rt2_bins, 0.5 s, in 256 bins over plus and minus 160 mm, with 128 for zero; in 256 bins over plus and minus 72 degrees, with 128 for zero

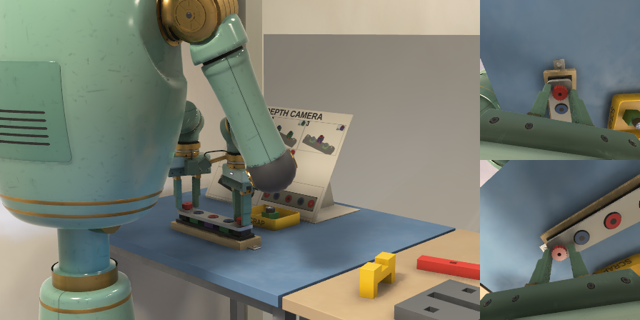R 355 -184 64, 0 -1 -100, 67 74 -1, 30. L 433 -4 66, -1 0 -100, 75 -66 -1, 34. Base. Camera -1105 -790 496, 91 38 -18, 38 -92 -1

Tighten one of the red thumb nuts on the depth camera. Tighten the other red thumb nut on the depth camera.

0 128 128 127 128 127 89 255 128 128 128 128 128 91 255 128 128 128
